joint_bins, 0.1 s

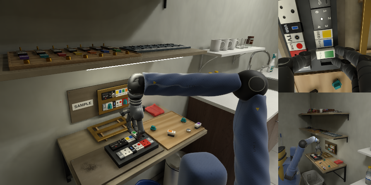R joints 156 9 -106 100 -76 62 161, 518 111 71, 2 -2 -100, 96 29 2, 38, tips 0 -30 177, 15 32 178, -15 28 177. Torso joints 185. Base. Camera -209 233 602, 91 -17 -38, -17 -98 2

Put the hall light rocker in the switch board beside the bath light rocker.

128 128 128 128 127 128 128 58 128 129 128 128 127 128 128 128 128 128 128 128 128
